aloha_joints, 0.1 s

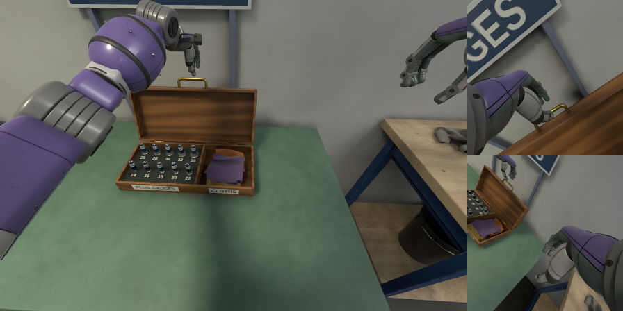R joints -7 112 32 105 -71 59 -171, 450 -326 410, 0 1 -100, 95 32 0, 46, tips 15 16 124, 21 78 125, 4 78 125, -12 77 122. L joints 89 16 -45 46 37 -57 16, 749 166 319, 29 -2 -96, -96 6 -29, 23, tips 15 -28 124, 21 -65 125, 4 -65 125, -13 -66 122. Torso joints 523. Base. Head 3 46. Camera 104 4 570, 70 3 -72, 5 -100 0
[1.552, 0.276, -0.778, 0.800, 0.640, -0.989, 0.283, 0.23, 0.015, -0.028, 0.124, 0.021, -0.065, 0.125, 0.004, -0.065, 0.125, -0.013, -0.066, 0.122, -0.128, 1.963, 0.564, 1.830, -1.246, 1.022, -2.988, 0.48, 0.015, 0.016, 0.124, 0.021, 0.078, 0.125, 0.004, 0.078, 0.125, -0.012, 0.077, 0.122, 0.523, 0.000, 0.000, 0.000, 0.050, 0.798]

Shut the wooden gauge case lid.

[1.575, 0.247, -0.785, 0.725, 0.597, -0.960, 0.320, 0.23, 0.015, -0.027, 0.124, 0.021, -0.065, 0.125, 0.004, -0.065, 0.125, -0.012, -0.066, 0.121, -0.128, 1.962, 0.565, 1.830, -1.246, 1.022, -2.988, 0.49, 0.015, 0.015, 0.124, 0.021, 0.078, 0.125, 0.004, 0.077, 0.125, -0.013, 0.078, 0.123, 0.523, 0.000, 0.000, 0.000, 0.051, 0.799]
